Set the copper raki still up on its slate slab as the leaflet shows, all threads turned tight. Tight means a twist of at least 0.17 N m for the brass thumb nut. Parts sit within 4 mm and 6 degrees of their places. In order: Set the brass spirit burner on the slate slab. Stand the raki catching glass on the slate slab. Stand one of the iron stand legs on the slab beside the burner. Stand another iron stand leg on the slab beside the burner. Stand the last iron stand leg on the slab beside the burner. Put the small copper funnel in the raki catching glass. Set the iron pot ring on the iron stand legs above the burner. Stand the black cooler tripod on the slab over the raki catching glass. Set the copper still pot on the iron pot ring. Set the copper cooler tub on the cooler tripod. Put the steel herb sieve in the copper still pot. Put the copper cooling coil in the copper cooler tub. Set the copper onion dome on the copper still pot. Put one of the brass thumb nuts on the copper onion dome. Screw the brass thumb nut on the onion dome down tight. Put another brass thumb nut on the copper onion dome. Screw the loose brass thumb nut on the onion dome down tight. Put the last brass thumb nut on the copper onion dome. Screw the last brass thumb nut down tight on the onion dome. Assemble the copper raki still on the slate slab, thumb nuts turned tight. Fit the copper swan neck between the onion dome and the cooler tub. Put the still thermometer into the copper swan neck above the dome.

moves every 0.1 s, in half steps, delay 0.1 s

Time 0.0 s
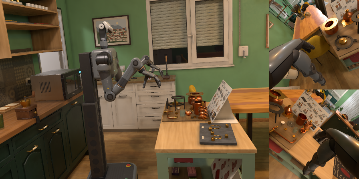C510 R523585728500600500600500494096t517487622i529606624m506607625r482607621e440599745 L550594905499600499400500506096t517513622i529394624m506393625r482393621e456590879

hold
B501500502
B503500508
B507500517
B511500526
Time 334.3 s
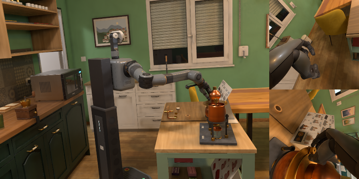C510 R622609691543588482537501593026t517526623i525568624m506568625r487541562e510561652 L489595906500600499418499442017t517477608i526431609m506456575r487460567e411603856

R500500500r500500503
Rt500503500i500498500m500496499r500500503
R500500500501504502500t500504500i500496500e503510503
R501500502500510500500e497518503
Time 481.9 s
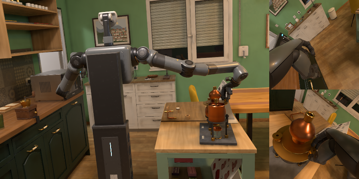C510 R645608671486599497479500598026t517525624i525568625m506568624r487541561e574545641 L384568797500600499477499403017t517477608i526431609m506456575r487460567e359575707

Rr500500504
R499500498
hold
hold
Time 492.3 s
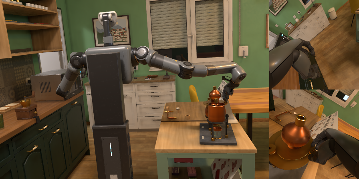C510 R646607671478598504514499599026t517525624i526569625m506568624r487542557e570546632 L384568797500600499477499403017t517477608i526431609m506456575r487460567e359575707

R496506501498448490500t500499500r500499504
Rr500498506
Rr500499505
Rr500500504
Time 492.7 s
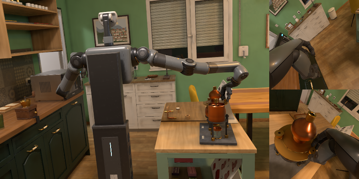C510 R645608671486599497475500597027t517525624i526569625m506568624r487540561e576543644 L384568797500600499477499403017t517477608i526431609m506456575r487460567e359575707

R499500498500500500500m500501501r500500503
Rr500500503
R500500500500502500500t500505500i500495500m500496501r500500503
R500500500500504500500t501511498i500495499m500495499r500500501
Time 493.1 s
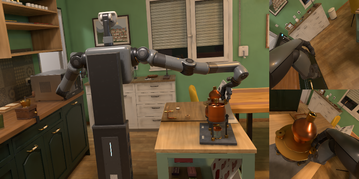C510 R645608671486599497475500597027t517525624i525569625m506568625r487540565e576543644 L384568797500600499477499403017t517477608i526431609m506456575r487460567e359575707

R501498497499514503500t500502500i500498500m500498500r500500501
R501498497498528507500t500507498i500497499m500497498
R501498497499548509500t501514496i499493498m500493497r500500498
R501496496500570513500t502521493i499489497m500490496r500500497
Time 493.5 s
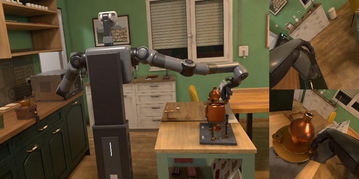C510 R645608671482598498491500600019t517529623i525565624m506564624r487540566e575544641 L384568797500600499477499403017t517477608i526431609m506456575r487460567e359575707

R500494494504584516500t503521493i499489497e449516408
R500496494506588517500m500491497r500500497
R499496496508590516500t503518494r500500497
R496494499511590513500t503515495i499490497m500492497
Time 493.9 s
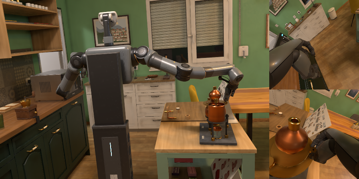C510 R645608670474596514549501587016t516531623i525564624m506563624r487540562e565547623 L384568797500600499477499403017t517477608i526431609m506456575r487460567e359575707

R495496498513590512500t503513496i499493498m500494498r500500497
R496502495515590512500t503511497i500494498m500495499
R496502495513568506500t502509498i500495499m500496499r500501497e444526469
R497500497509534501500t501508498m500497500
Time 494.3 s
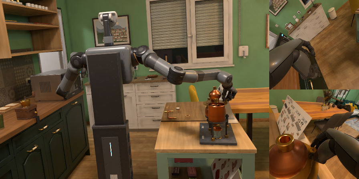C510 R645608670483591537592501539017t517530623i525565625m506563624r487540559e551549609 L384568797500600499477499403017t517477608i526431609m506456575r487460567e359575707

Rm500497499
Rt501506498i500496498m500497499r500501499
Rt501503499i500498499m500499500
R500500500t501502500i500499500
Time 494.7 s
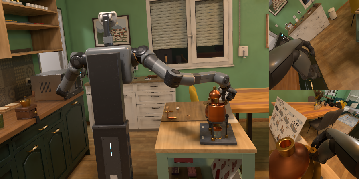C510 R645608670486591540595500531018t517529623i525564624m506563624r487542557e546553608 L384568797500600499477499403017t517477608i526431609m506456575r487460567e359575707

R503500501498496501500t500501500i500500501m500500501r500499500
R504500505497486499500t499500500i500501500m500501500
R502500506495470498500t500499500i500502500m500502500
R502498506490448497500t500499500i500503500m500503500
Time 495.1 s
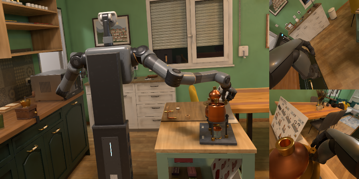C510 R645608670484591538592500538021t516527624i525565625m506564624r487541557e548552609 L384568797500600499477499403017t517477608i526431609m506456575r487460567e359575707

R503496508486428492500t500498500i500503500m500503500
R503496508487416488500m500503500
R502498506491412486500t500498500m500501500
R501498502493412486500t500499499i500501500
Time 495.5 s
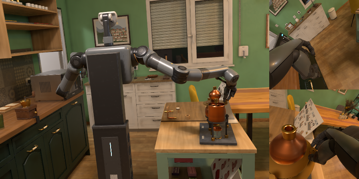C510 R645608671475595521566500575026t516525624i525568625m506567624r487541557e559550617 L384568797500600499477499403017t517477608i526431609m506456575r487460567e359575707

R500494500494412483500
R500496500496410482500
R496504501498412482500m500501500r500500504
R494506502499432485500t500501501r500499505
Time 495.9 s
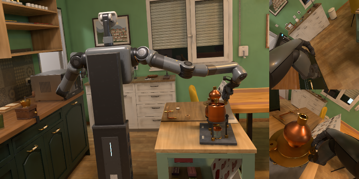C510 R646607671481598501498499600027t517524623i526569625m506567624r487541557e572546634 L384568797500600499477499403017t517477608i526431609m506456575r487460567e359575707

R496504501498466494500r500499506
Rr500500506
hold
hold
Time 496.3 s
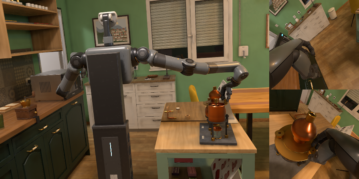C510 R645608671486599496475500597027t517525624i526569625m506568624r487540564e576543645 L384568797500600499477499403017t517477608i526431609m506456575r487460567e359575707

hold
R502500499500502500500t500504500i500496500m500498500r500500501
R501500497500508500500t500505499i500497499m500499500
R501498497499522503500t502518495i499491498m500492498r500500499
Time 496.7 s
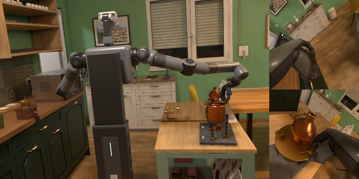C510 R645608671485599496476500597026t517526624i525568625m506568624r487540566e576543645 L384568797500600499477499403017t517477608i526431609m506456575r487460567e359575707

R499498496498536507500t503530488i499485495m500486494r500500497
R499496498500558513500t504531487i499485495m500486494
R501494497502578516500t505527489m500490496r500500497e453514417
R499494496505588515500t506526490i499485495r500500497
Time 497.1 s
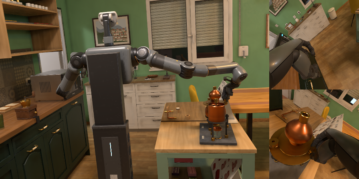C510 R645608670478598502510501599015t515532622i525565624m506563623r487540564e572546635 L384568797500600499477499403017t517477608i526431609m506456575r487460567e359575707

R499496496507590514500t506523492i499486496m500491497
R497494499510590516500t505520493i499489497m500493498r500500497
R496494501512590515500t504516495i499491497m500495498
R496498499515590512500t504512497i499493498m500497499r500500497e434500435
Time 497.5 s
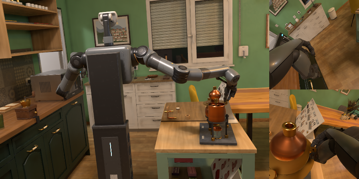C510 R645608670475594522570501572016t515532623i525565625m506563623r487541560e559549618 L384568797500600499477499403017t517477608i526431609m506456575r487460567e359575707

R496502495515584507500t504509498i499494499m500498500e437510451
R496502495511552502500t503508498i500495499m500500501r500501498
R497500499505520502500t502507498
Rt501503499i500496499m500501500
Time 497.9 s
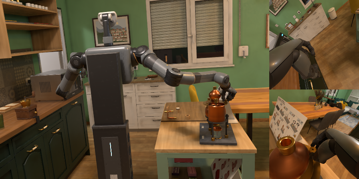C510 R645608670487591540595500532018t517531623i525567625m506564624r487541558e547551608 L383568797500600499477499403017t517477608i526431609m506456575r487460567e359575707

Rt501501500i500497499r500501500
R500500500t502502500i500496499r500500501
Rt502506499i500495499m500499500
R500500500500498500500t501503499i500497499m500499500
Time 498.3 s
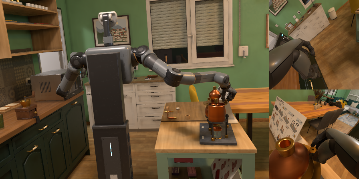C510 R645609670486591540595501531019t517529624i525566625m506565624r487542558e547551608 L384568797500600499477499403017t517477608i526431609m506456575r487460567e359575707

R503500501499496498500t499500500i500500501m500499500r500500499
R505500502497486499500t499499500i500501500m500501500
R504498505495470498500t500499500i500502500m500503500
R503498508492450495500t500498499i500503499m500504500
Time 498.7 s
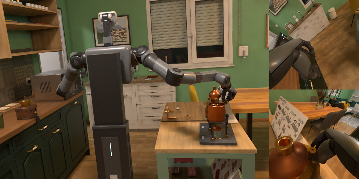C510 R645608670484591538592501538021t516528624i525566625m506564624r487542557e548551608 L384568797500600499477499403017t517477608i526431609m506456575r487460567e359575707

R503496508488428491500t500498500
R502494506488416490500i500502500m500501500
R502496506489412487500t500499500r500500501
R501498504492412484500r500500502
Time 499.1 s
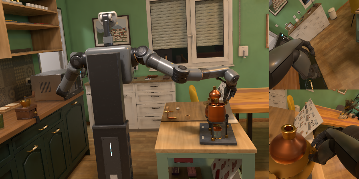C510 R645608671475594522566500575026t516526623i526569625m506568624r487542557e559549617 L384568797500600499477499403017t517477608i526431609m506456575r487460567e359575707

R498494501494412483500r500499505
R497496499496412482500i500499500m500501501r500499505
R496504501498412482500r500499506
R496508501499430485500
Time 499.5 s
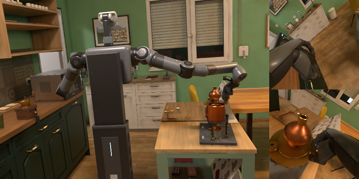C510 R645607671481598501499499600026t516526623i526569625m506568624r487541562e572545634 L384568797500600499477499403017t517477608i526431609m506456575r487460567e359575707

R498504501499466492500t500499500r500500503
Rr500500502
hold
hold
